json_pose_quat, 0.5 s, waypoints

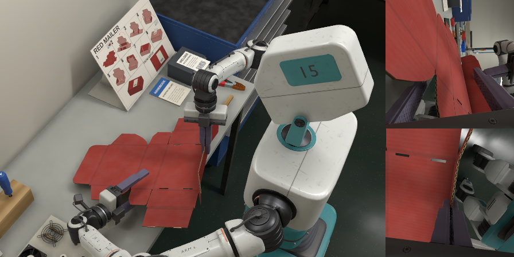R 334 -61 156, -18 18 -97, -95 -30 12, 2. L 461 126 102, -24 -95 -20, 3 -21 98, 90. Base. Camera -9 868 1477, 25 -58 -78, -89 -46 6
{"right": {"position": [0.334, -0.061, 0.156], "rotation": [0.018, -0.795, 0.593, 0.126], "gripper": 0.002}, "left": {"position": [0.461, 0.126, 0.102], "rotation": [0.624, 0.772, -0.062, -0.103], "gripper": 0.090}, "base": [0.000, 0.000, 0.000]}

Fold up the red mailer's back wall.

{"right": {"rotation": [0.019, -0.795, 0.593, 0.127], "gripper": 0.000}, "left": {"position": [0.462, 0.118, 0.101], "rotation": [0.621, 0.773, -0.068, -0.110], "gripper": 0.050}}
